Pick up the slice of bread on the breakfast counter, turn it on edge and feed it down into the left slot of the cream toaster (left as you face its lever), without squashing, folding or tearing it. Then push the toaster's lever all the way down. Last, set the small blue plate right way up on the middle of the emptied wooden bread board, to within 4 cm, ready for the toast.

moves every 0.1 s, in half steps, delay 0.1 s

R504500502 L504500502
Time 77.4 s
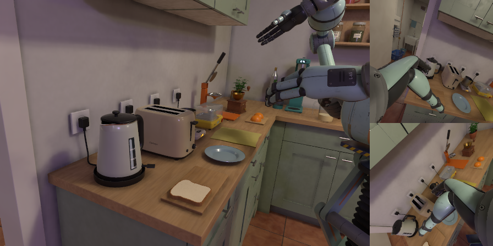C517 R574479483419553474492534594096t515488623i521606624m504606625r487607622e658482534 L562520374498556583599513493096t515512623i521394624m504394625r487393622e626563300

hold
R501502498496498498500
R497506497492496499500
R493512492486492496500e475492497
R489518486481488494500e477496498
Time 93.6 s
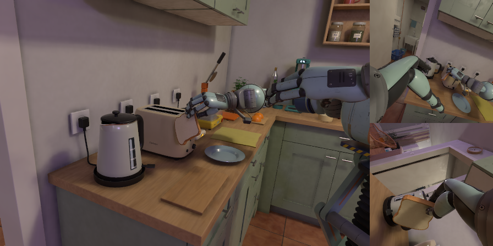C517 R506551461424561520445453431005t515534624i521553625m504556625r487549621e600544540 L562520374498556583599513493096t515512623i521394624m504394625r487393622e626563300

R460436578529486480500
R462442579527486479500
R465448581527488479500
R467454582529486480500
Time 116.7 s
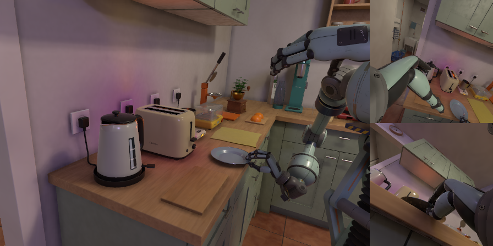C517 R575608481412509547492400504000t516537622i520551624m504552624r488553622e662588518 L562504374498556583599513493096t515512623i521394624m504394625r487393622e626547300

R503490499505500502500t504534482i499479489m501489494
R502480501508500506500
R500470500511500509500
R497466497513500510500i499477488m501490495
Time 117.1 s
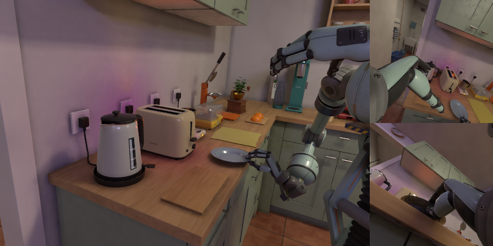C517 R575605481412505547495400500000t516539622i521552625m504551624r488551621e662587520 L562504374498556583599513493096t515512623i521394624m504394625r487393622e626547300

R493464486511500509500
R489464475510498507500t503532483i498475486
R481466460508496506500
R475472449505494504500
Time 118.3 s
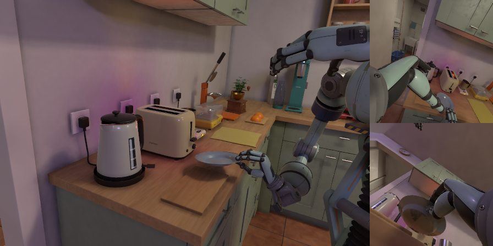C517 R554594443407495535501400491000t518539622i521553625m505550624r488550621e643601496 L562504374498556583599513493096t515512623i521394624m504394625r487393622e626547300

R464500429499492502500
R469502438499492502500
R474504446t501532483
R477506454502494501500
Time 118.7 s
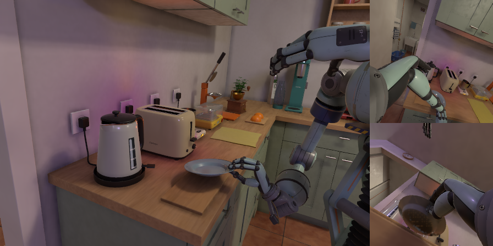C517 R544595426405495530502400491000t518539622i521553625m505550624r488550621e635604484 L562504374498556583599513493096t515512623i521394624m504394625r487393622e626547300

R483506466
R487504475
R495500487499498502500
R502496496
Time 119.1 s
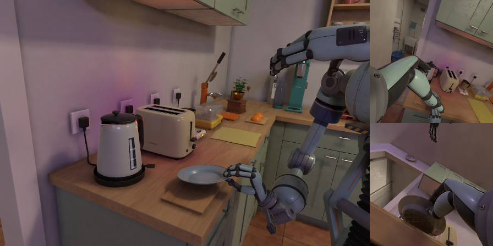C517 R541596421404495528502400491000t518539622i521553625m505550624r488550621e632604479 L562504374498556583599513493096t515512623i521394624m504394625r487393622e626547300

hold
hold
R504498502503500503500
hold
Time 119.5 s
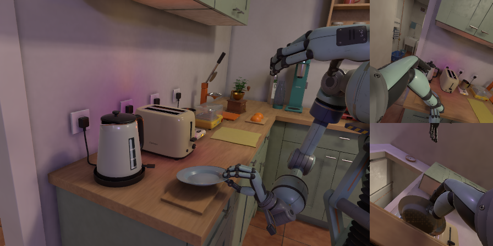C517 R541596420404495528502400491000t518539622i521553625m505550624r488550621e631604479 L562504374498556583599513493096t515512623i521394624m504394625r487393622e626547300

R503498499504500502500t500532483
R503502497506500501500
R506510496511500500500e476496496
R507516494515500500500e470494498
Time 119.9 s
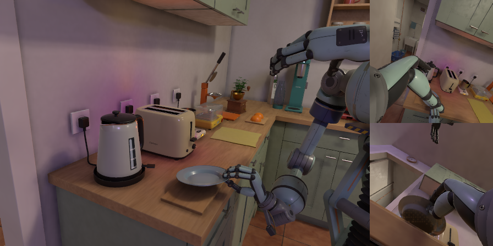C517 R541597420404495527502401487000t517539622i521553625m505550624r488550621e631604480 L562504374498556583599513493096t515512623i521394624m504394625r487393622e626547300

R504516495514500502500e472494494
R503516499e472494489
R503516499e474496486
R503514499e474496484
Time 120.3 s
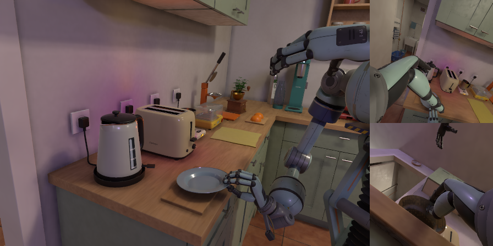C517 R541602419404493527502402480000t517539622i521553625m505550624r488550621e627603481 L562504374498556583599513493096t515512623i521394624m504394625r487393622e626547300

R502512501e474496486
R502508501e475494488
R502502501e479496488
Re486496487
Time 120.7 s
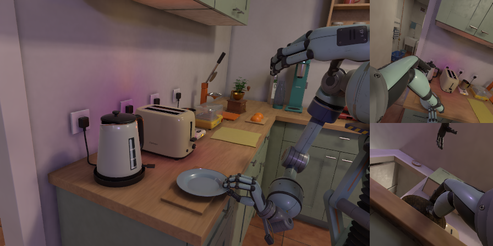C517 R541604419404492527502402480000t517539622i521552625m505550624r488550621e625602481 L562504374498556583599513493096t515512623i521394624m504394625r487393622e626547300

hold
hold
hold
Re478496490
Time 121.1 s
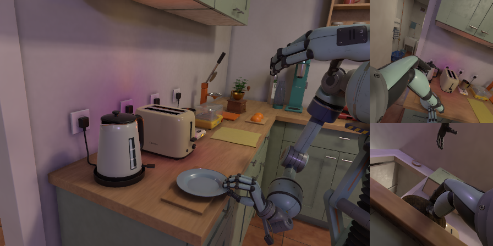C517 R541605419404492527502402480000t517539622i521552625m505550624r488550621e625602481 L562504374498556583599513493096t515512623i521394624m504394625r487393622e626547300

Rt499532483e460488495
Re451484497
Re447480496
Re448480494
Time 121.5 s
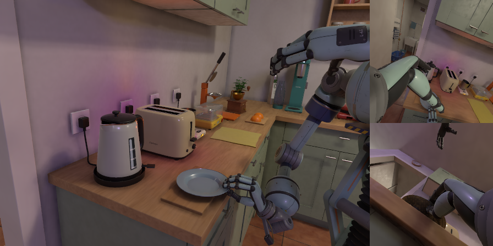C517 R541605419404492527502402480000t517539622i521552625m505550624r488550621e617599483 L562504374498556583599513493096t515512623i521394624m504394625r487393622e626547300

Re450480490
Re450480488
R502498501500500500500e451478487
R502498501501500498500t499523490i498482491m500493497r500498499e459480484
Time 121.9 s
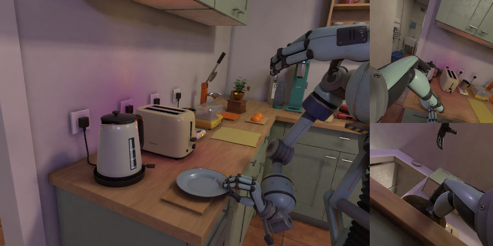C517 R541605419404492527502402480000t517539622i521552625m505550624r488550621e607595484 L562504374498556583599513493096t515512623i521394624m504394625r487393622e626547300

Rt499507498i499494498m500498499r500499500
Rt500499500i500501500m500501500r500501500
hold
Ri500501500m500501500r500501500
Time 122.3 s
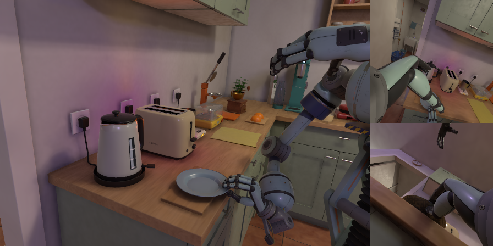C517 R541605419404493527501402480002t517536622i521554625m506552625r488550621e605593484 L562504374498556583599513493096t515512623i521394624m504394625r487393622e626547300

Rt499500500i500501500m500501500r500502500
Rt499498500i500503500m500503500r500504500
Rt499495500i500507499m500508500r500508500
Rt498494501i500506500m499508501r500509501
Rt498494502i500505500r500507501
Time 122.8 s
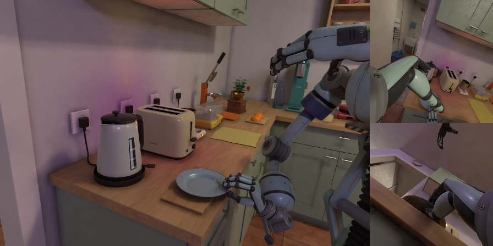C517 R541605419404493527501402480014t516531623i521561625m505560625r488559621e605593484 L562504374498556583599513493096t515512623i521394624m504394625r487393622e626547300

Rt499498502m499503501r500504501
Rt499501501
R504500502
R509498500
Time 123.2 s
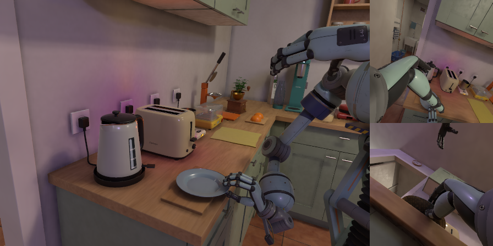C517 R541605419404493527501402480016t515530624i521562625m504561626r488562622e605593484 L562504374498556583599513493096t515512623i521394624m504394625r487393622e626547300

R519496498
R529492494
R537488491t500501500
R547484488
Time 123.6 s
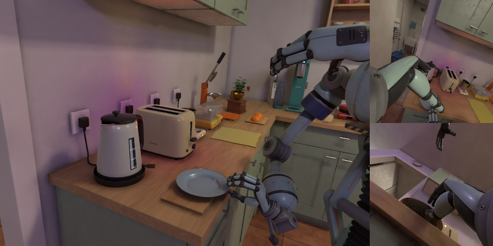C517 R546604417404493527501402479016t515531624i521562625m504561626r488562622e607594484 L562504374498556583599513493096t515512623i521394624m504394625r487393622e626547300

R557478486
R567472484
R569472483
R562476484e500504485
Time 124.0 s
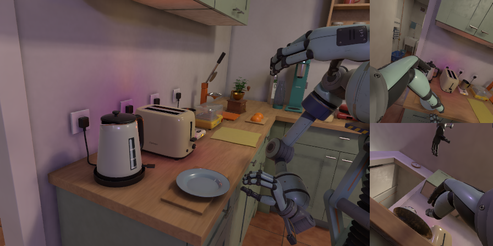C517 R560598414404493527501402480015t515532624i521562625m504561626r488562622e611596484 L562504374498556583599513493096t515512623i521394624m504394625r487393622e626547300

R544482489e486498483
R522490495e485496484
hold
hold
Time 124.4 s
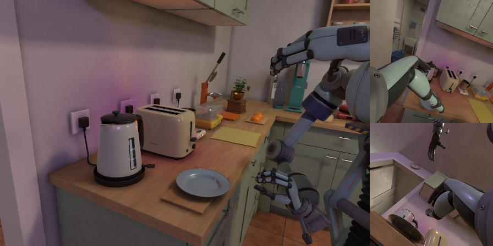C517 R565596412404493527501402479015t515532624i521562625m504561626r488562622e610596483 L562504374498556583599513493096t515512623i521394624m504394625r487393622e626547300

hold
hold
hold
hold
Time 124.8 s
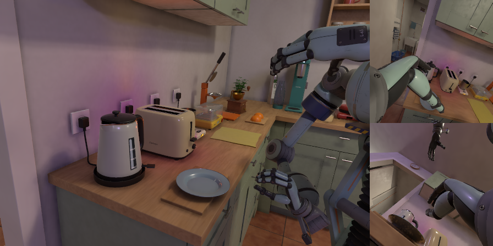C517 R565596412404493527502402480015t515532624i521562625m504561626r488562622e610596483 L562504374498556583599513493096t515512623i521394624m504394625r487393622e626547300

R502498501
hold
hold
hold
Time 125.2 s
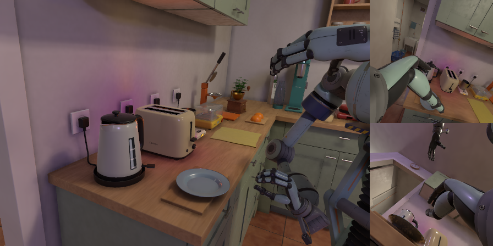C517 R565596412404493527502402479015t515532624i521562625m504561626r488562622e610596483 L562504374498556583599513493096t515512623i521394624m504394625r487393622e626547300

done
